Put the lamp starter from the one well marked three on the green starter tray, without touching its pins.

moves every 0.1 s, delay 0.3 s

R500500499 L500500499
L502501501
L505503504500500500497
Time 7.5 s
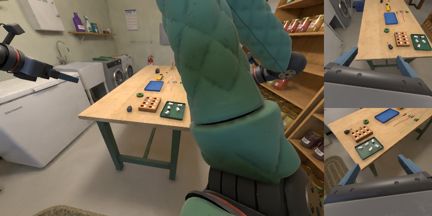C532 R574550379445559559567488574110e498450342 L402529359516555582592521468110e333591251

L510506509
L515508514499499499494
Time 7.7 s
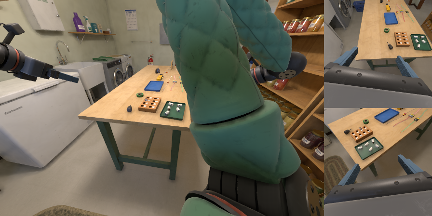C532 R574550379445559559567488574110e498450342 L402528359516555582592521468110e333590251

L522510520
L528513526498498499493
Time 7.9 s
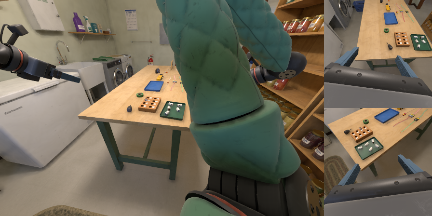C532 R574550379445559559567488574110e498450342 L404530362516555582592521468107e334591254

L531515530498497498500
L534517532497497498491
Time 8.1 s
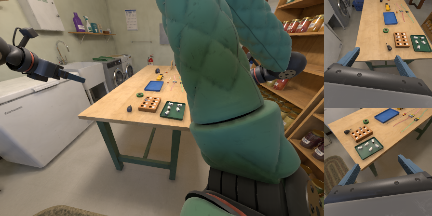C532 R574550379445559559567488574110e498450342 L407531365516556582593520468101e335591255

L534518532497497498500e527501536
L533518531497497498492e529502535
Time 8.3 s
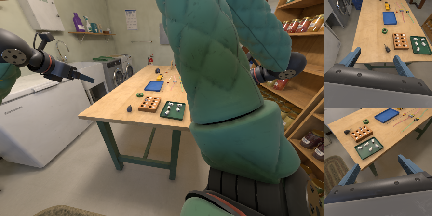C532 R574550379445559559567488574110e497450342 L415535373515557581594518470094e341590265

L534519532497497497500
L533519532497497497491
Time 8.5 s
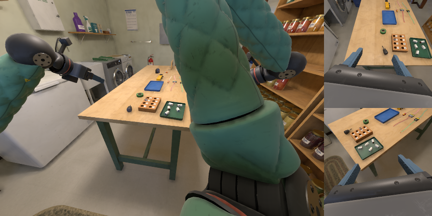C532 R574550379445559559567488574110e497450342 L421538378514559580594516471085e343590268

L532520532497497498500
L531521532497497498491
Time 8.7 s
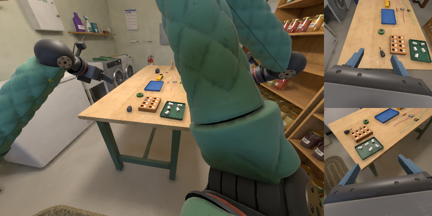C532 R574550379445559559567488574110e497450342 L430543387514561578595513473077e352591278

L532522532497497497500
L531523531496496497492e535504528
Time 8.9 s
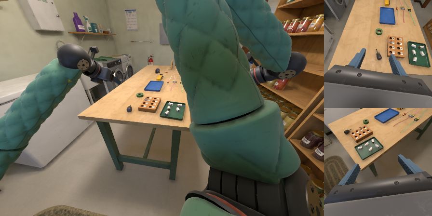C532 R574550379445559559567488574110e497450342 L437547395513563577596511475068e358591284

L531525532496496498500
L530526532497497498494
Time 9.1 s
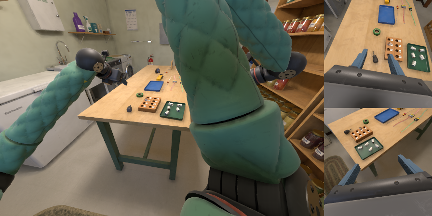C532 R574550379445559559567488574110e497450342 L442551400513564576597509477059e361591287

L528527531498497498500
L526529530498497498495
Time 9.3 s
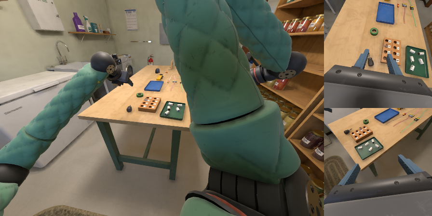C532 R574550379445559559567488574110e497450341 L449556407512566574598506479051e367592292

L524532530498498498500
L520534527498498498500
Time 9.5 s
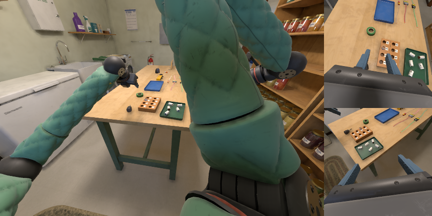C532 R574550378445559559567488574110e497450341 L455561414511568573598504481045e374593297

L514532522
L509527516499499499500e520510507
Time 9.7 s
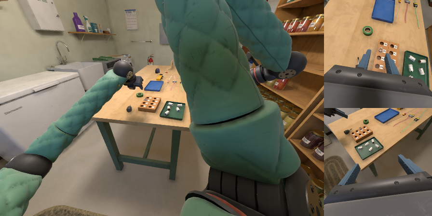C532 R574550378445559559567488574110e496450341 L461568421510569571599502483040e380594301

L504521511
L503515507
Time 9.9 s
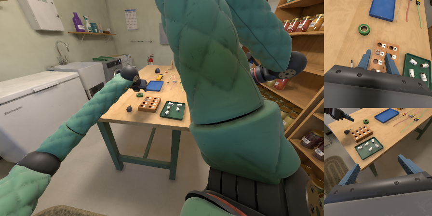C532 R574550378445559559567488574110e496450341 L465575427510570570599501484040e385596303

L501508503
L500504500
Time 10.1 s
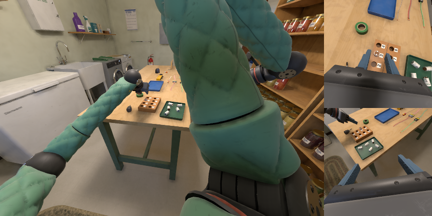C532 R573550378445559559567488574110e496450341 L467581430510571570599500485040e389598304

hold
hold
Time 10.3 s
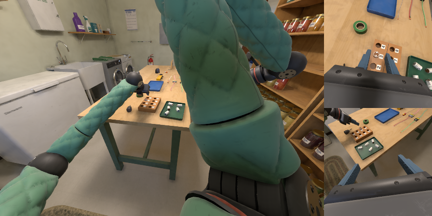C532 R573550378445559559567488574110e496450341 L467583432510571570599500485040e390600304

hold
hold
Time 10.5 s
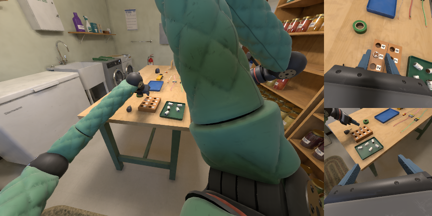C532 R573550378445559559567488574110e496450341 L468584432510571570599500485040e390600304

hold
L498500498
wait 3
L500504501
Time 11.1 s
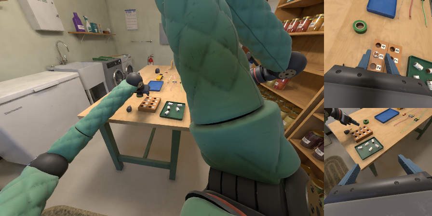C532 R573550378445559559567488574110e496450341 L467584432510571570599500485040e390600304

L500509503500500500496
L500515506
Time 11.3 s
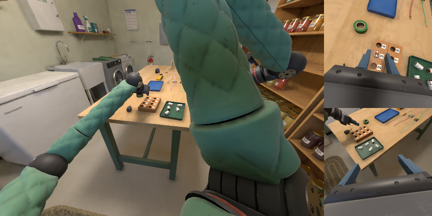C532 R573550378445559559567488574110e496450341 L467584432510571570599500485040e390600304

L500518508500500500494e503498502
L500516506500500500495e501496502
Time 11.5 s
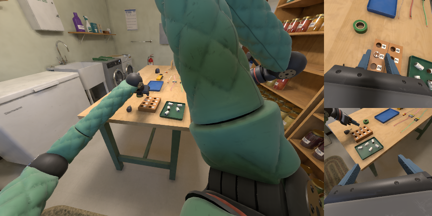C532 R573550378445559559567488574110e496450341 L467586432510571570599500485040e390601304

L499512504
L500510502
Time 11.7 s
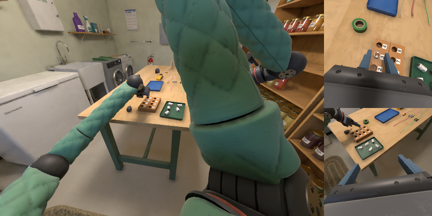C532 R573550378445559559567488574110e496450341 L467589434510571570599500485034e391601304

L501509502
hold
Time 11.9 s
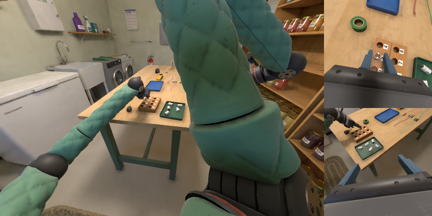C532 R573550378445559559567488574110e496450341 L467592435510571570599500485031e390601304

hold
hold
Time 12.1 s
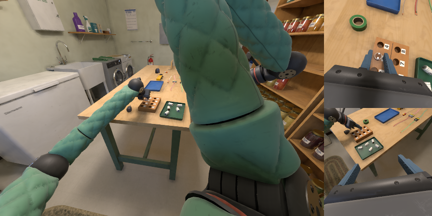C532 R573550378445559559567488574110e496450341 L467594436510571570599500485031e391602304

L499500499500500500494
hold
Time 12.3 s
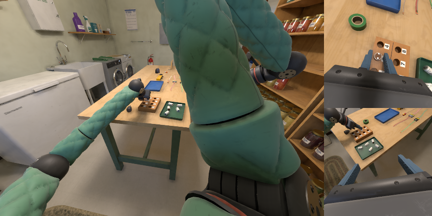C532 R573550378445559559567488574110e496450341 L468595436510571570599500485031e391602304

hold
L500500499500500500494
hold
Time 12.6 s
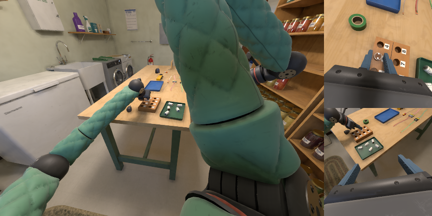C532 R573550378445559559567488574110e496450341 L467595436510571570599500485030e391602304

L499500499501500500494
hold
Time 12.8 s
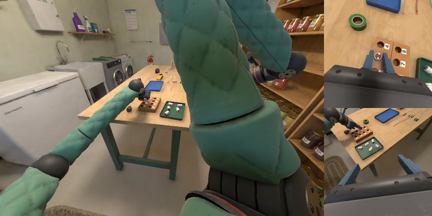C532 R573550378445559559567488574110e496450341 L467595436510571570599500485025e391602304

hold
hold
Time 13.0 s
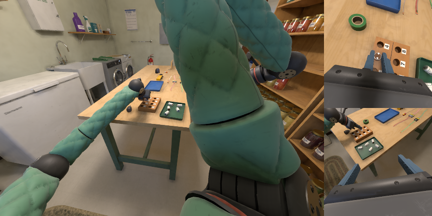C532 R573550378445559559567488574110e496450341 L467595436510571570599500485020e391602304

hold
L500496499
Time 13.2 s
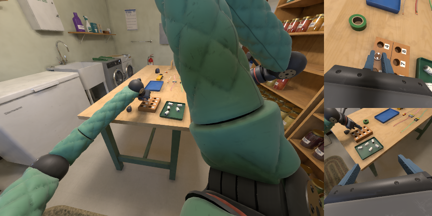C532 R573550378445559559567488574110e496450341 L467595436510571570599500485020e391602304

L500491499
L500486499
L500484498
L503478496
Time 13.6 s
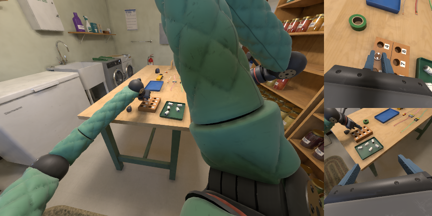C532 R573550378445559559567488574110e496450341 L467593436510571570599500485020e391601304

L508475493
L520478484500501500500
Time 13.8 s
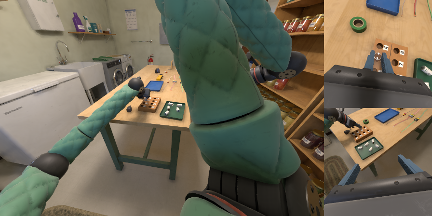C532 R573550378445559559567488574110e496450341 L467590436510570570599500485020e391599305

L531484475500502500500e500479507
L540490468500503500500e500481506
